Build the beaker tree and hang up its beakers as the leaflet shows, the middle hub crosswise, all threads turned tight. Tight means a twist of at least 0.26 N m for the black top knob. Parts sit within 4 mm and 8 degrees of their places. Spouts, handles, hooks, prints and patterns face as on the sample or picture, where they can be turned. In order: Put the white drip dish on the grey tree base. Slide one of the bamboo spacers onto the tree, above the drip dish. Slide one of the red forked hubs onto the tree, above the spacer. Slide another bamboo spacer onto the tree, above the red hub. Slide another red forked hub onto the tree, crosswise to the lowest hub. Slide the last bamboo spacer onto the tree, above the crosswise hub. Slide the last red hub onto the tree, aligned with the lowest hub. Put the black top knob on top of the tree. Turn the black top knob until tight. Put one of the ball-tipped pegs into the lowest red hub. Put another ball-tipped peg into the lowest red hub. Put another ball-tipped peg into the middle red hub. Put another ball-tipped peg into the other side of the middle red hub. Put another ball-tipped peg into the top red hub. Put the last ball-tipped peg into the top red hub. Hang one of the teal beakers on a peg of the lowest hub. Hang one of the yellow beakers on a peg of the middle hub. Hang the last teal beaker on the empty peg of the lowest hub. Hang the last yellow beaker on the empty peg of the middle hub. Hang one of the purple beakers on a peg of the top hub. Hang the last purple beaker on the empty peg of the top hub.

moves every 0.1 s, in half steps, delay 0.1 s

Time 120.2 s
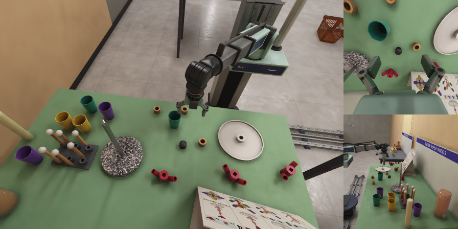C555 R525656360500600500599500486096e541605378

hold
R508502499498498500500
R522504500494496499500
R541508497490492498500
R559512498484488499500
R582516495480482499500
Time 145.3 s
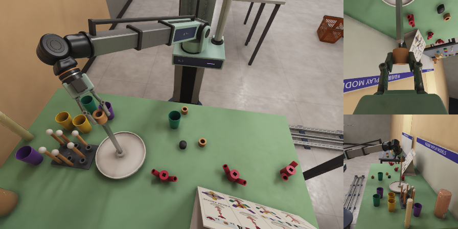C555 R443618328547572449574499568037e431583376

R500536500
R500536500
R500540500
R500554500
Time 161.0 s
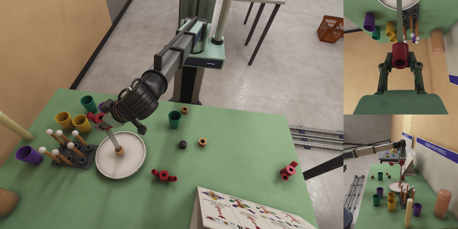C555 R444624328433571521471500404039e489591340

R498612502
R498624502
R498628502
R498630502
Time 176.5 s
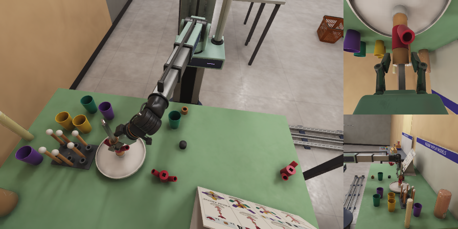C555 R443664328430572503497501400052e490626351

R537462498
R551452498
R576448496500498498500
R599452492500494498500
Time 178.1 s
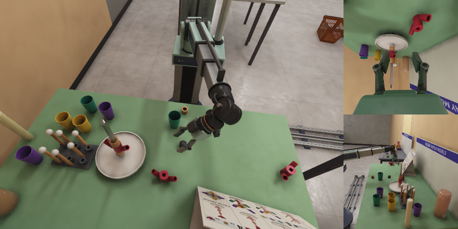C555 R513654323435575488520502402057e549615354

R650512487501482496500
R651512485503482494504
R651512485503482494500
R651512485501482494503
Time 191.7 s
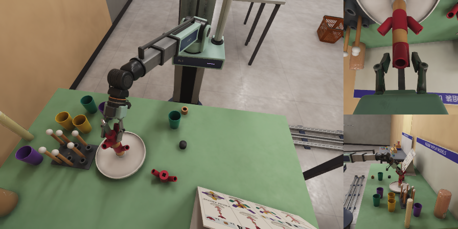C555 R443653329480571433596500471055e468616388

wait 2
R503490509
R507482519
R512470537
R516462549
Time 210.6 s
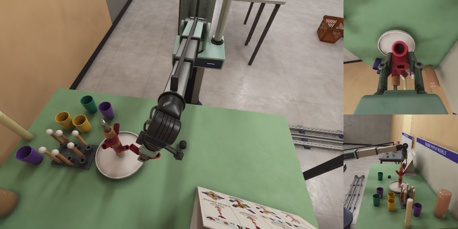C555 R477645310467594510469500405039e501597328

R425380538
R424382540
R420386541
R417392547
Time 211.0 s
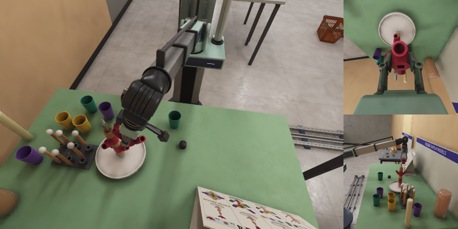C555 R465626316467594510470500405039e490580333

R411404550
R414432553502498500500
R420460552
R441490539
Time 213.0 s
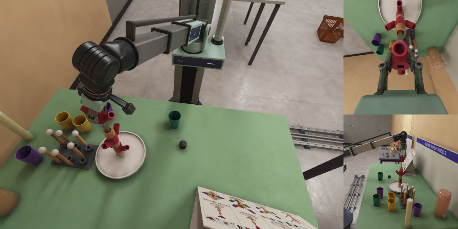C555 R443614328467594510471500404039e471569344

R500538500
R500536500
R500542500
R500548500
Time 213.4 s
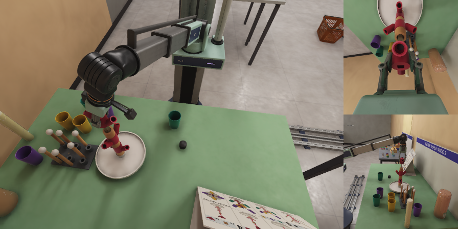C555 R443620328467594510471500404039e471575344

R500552500498500502500
R500548500
R500540500
R500532498500500500500
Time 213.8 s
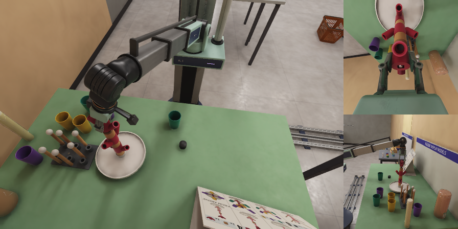C555 R443628328467594510471499404039e471582345

R500520498
hold
hold
hold
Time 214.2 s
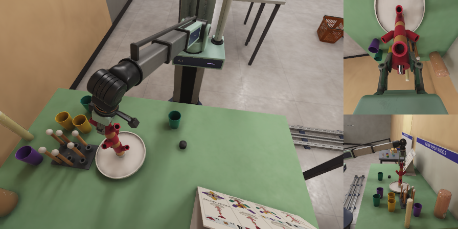C555 R443631328467594510471500404039e471585345

R500502500500500500516
hold
hold
hold
hold
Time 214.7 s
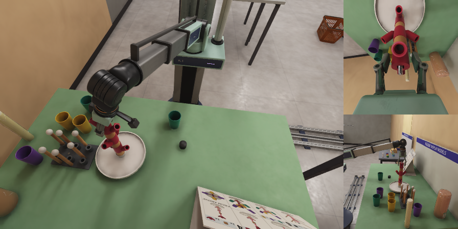C555 R443632328467594510471500404055e471585345

hold
R509490495
R521482493
R535470488
R547462486
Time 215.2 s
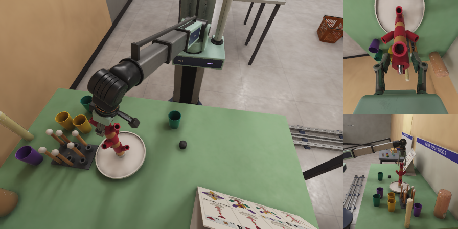C555 R444630328467594510471500404055e472584344

R562452480500496500500
R581448479500490498500
R596464484501478494500
R605488493502466490500
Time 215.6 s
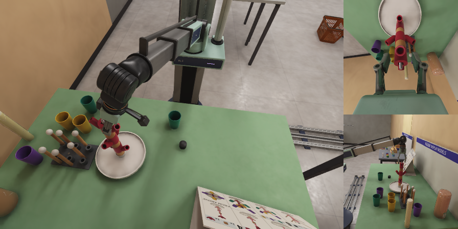C555 R454624325467594509472500404055e481578342

R603520503502458488500
R597542512502454486500
R592556517504454487500
R587564523505454485503
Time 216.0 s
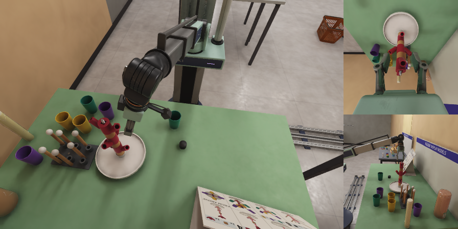C555 R468623325470595505489502401055e493578345

R585570524505454485500
R583572526505454485506
R581574526504454487500
R581578526504454487500
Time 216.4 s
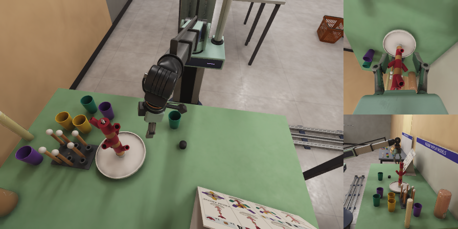C555 R484635329478597500518504402061e502587352

R581580528505454485500
R580582530505454485504
R580584530505452485500
R581586528504454487500
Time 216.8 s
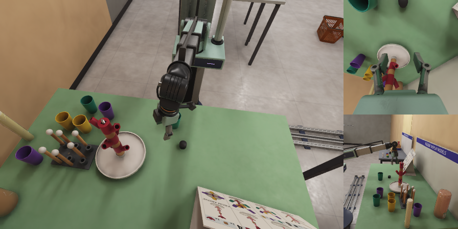C555 R496647333486599498543504410065e509598358

R579592527505454485500
R577598527505454485500
R573608526506458487500
R563612525504462488500
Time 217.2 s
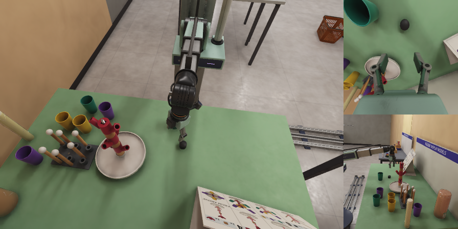C555 R509662338494600498565502424065e517610363

R548608518503472492500
R531596511501482494500
R515574507
R506554503
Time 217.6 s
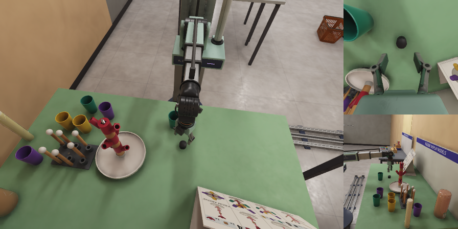C555 R518679341499600500578500437065e521625366

R502532502
hold
hold
R500502500
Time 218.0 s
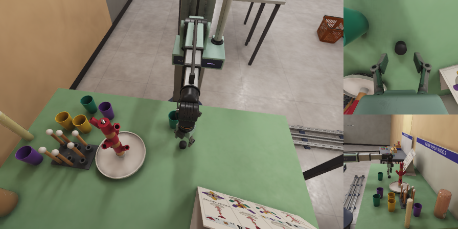C555 R518686342500600499578500438065e522631367

hold
hold
R500510500
R500524500502500500500
R502540500
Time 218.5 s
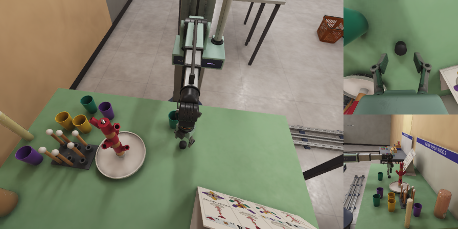C555 R518687342500600499578500438065e522631367

R502550500
R500548500
R500544500
R500536500500500498500
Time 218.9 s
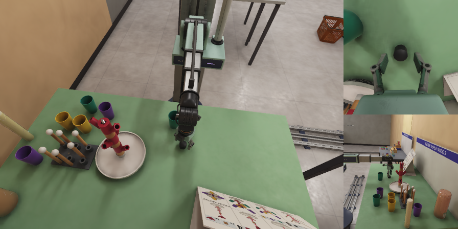C555 R519694342500600500578500438065e522637366

R500528500
R500518500
hold
hold
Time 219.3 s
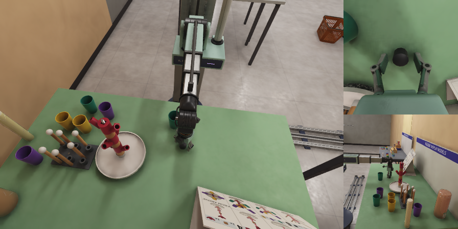C555 R519699342501600500578500438065e522642366

R500502500500500500460
R500500500500500500460
R500500500500500500460
R500500500500500500460
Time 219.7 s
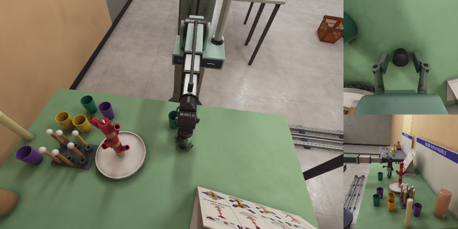C555 R519699342501600500578500438052e522642366

R500500500500500500460
hold
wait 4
R500486500
R500470500
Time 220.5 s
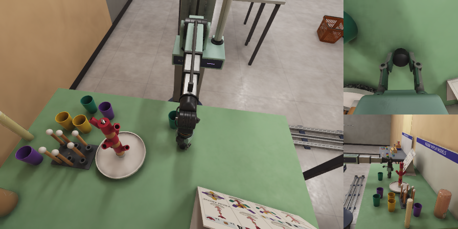C555 R519699342501600500578500438036e522642366

R498446500500498500500
R494428501500496500500
R482406499500490502500
R466388496500484502500
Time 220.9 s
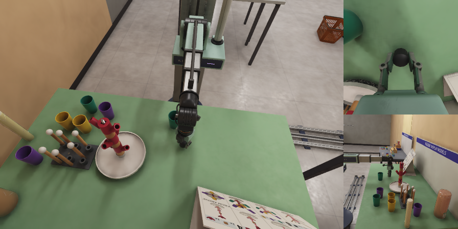C555 R518692342501600500579500439036e521636366

R448378495500476502500
R434376493500470502500
R424380493500464502500
R416382492500460502500
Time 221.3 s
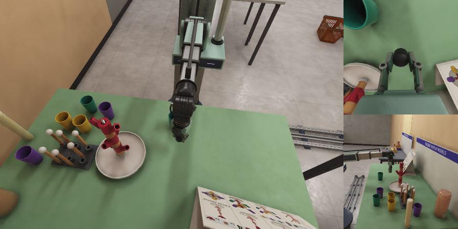C555 R513676341500600500584500446036e516620365

R412384491500458502500
R410384491499458504500
R408386491499456504500
R408386491497456504500
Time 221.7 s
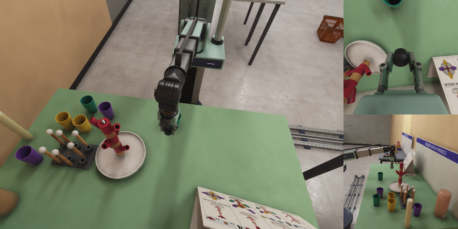C555 R498655339499600499595501468036e504604363

R406388490500456502500
R404390490500456502500
R403392488500454502500
R401394485499454504500
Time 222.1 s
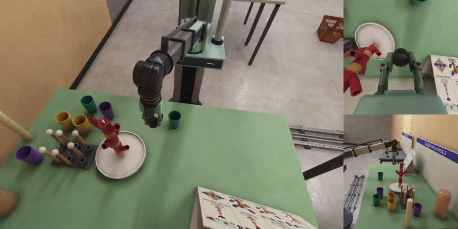C555 R483637338498600498600502492036e492588361

R397398483499454504500
R392404480500454502500
R387414475500452500500
R383428472502454500500
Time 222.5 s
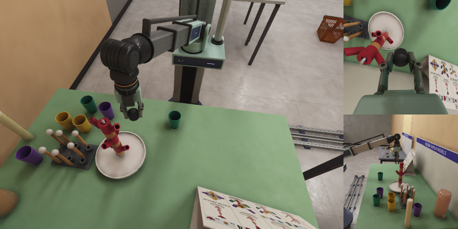C555 R469622335497600497599503514036e477573358

R390448469504458499500
R403472472506464499500
R431496478507474497500
R458512487504484499500
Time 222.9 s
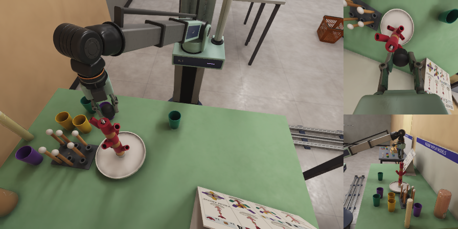C555 R449611330499600498591502541036e460564352

R481514495
R492508499
hold
hold
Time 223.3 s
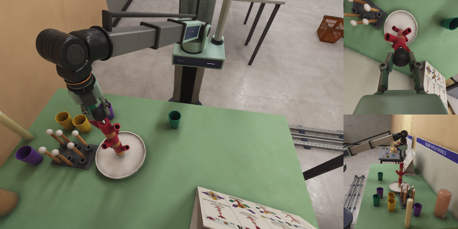C555 R444612328499600500588501547036e455565349

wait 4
R500500500
hold
hold
R500508500502500498500
R498516500
R498524500
R498528500
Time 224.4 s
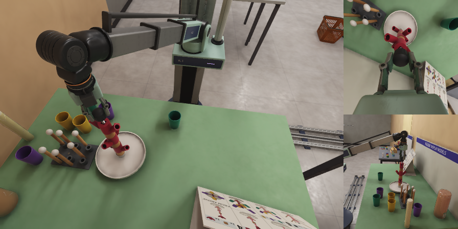C555 R444613328500600501588500547036e455566348

R500526500
R500522500
R500518500
R500514502
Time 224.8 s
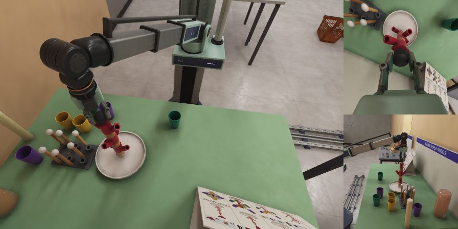C555 R444618328500600501588500547036e454570348

R500510500
hold
R500502500
hold
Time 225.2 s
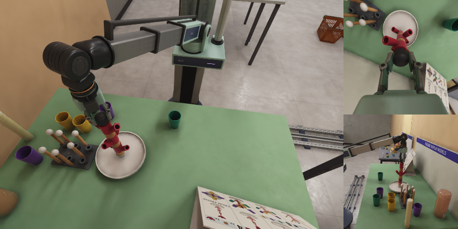C555 R444619328500600501588500547036e455571348

hold
R500502500500500500508
hold
R500502500500522500500
R500502500500564500500
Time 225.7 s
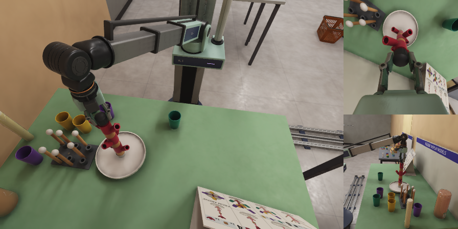C555 R444619328500600501588500547037e455571349

R500502500500604500500
R500502500500628502500
R500502500500636502500
R500502500500640502500
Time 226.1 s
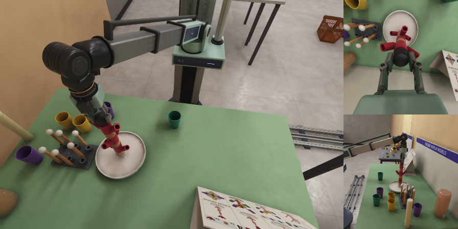C555 R444619328500600501600500495037e455571348

R500502500502642502500
R500502500502642502500
R500502500502642502500
R500502500502642502500
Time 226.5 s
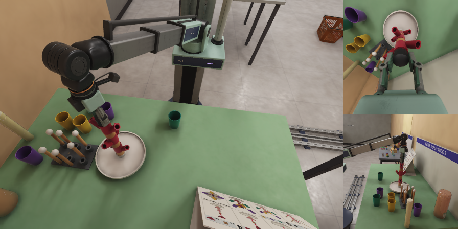C555 R444619328500600501575500433037e454571349

R500502500502642502500
R500502500502640502500
R500502500502640502500
R500502500502642502500
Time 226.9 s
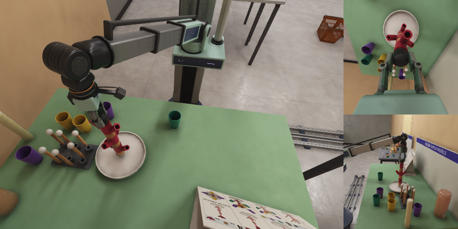C555 R444619328500600501506501400037e454571349

R500502500502642502500
R500502500500642502500
R500502500500642502500
R500502500500642502500
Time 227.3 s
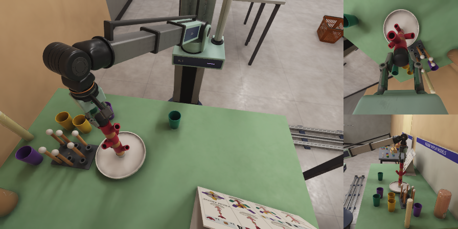C555 R444619328500600501428501431037e455571348

R500502500500642502500
R500502500500642502500
R500502500500618502500
R500502500500576502500
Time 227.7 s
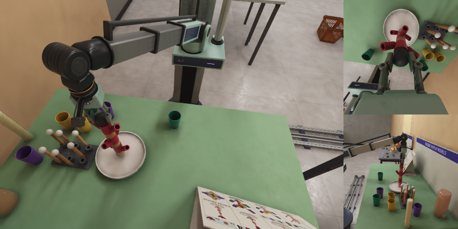C555 R444619328501600501400501501037e454571348

hold
hold
hold
R500502500502502502500
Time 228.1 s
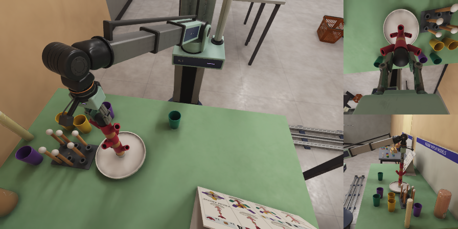C555 R444620328501600501403500525037e454571349

hold
hold
hold
R500502500500500502511
hold
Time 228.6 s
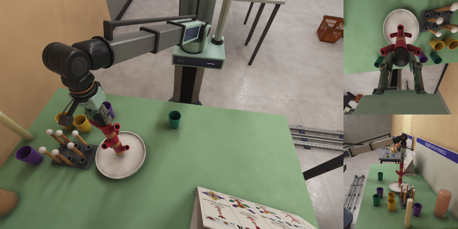C555 R444620328500600501403500526037e454571349

hold
hold
R500500500502474500500
R500500500502430500500
